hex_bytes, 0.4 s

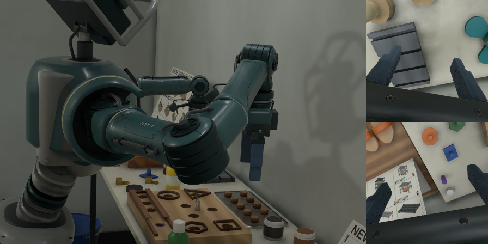R 150 316 1115, 0 100 1, -4 -1 100, 110. L 69 481 1882, 0 100 0, 18 0 98, 72. Base. Camera 574, 1 21 98, 100 -5 0

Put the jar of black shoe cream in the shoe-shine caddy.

7DB77E8007F980380E00058C3FF8027F881299558D800800800
